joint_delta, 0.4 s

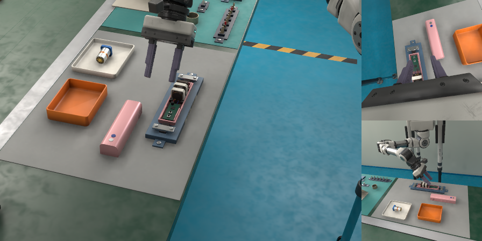R joints 59 94 -82 113 -63 62 -34, 703 124 102, 6 62 -78, 100 -9 1, 45. Torso joints 486. Base. Camera 493 1120 792, 12 -77 -63, -98 -18 3

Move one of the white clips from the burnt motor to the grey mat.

R603472491565499520459500 B500500500
